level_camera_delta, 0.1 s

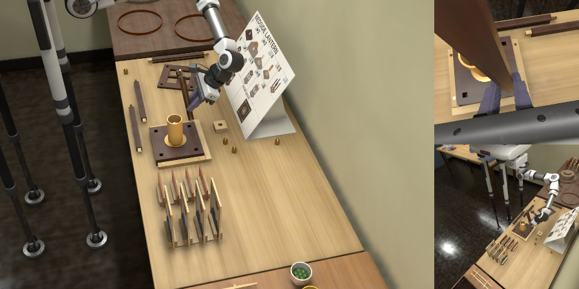R -67 1136 1349, -60 80 -3, -24 -14 96, 19. Base. Camera 1275, 2 70 71, 100 -2 0

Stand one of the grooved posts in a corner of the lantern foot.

R497514503500499501493 B500500500
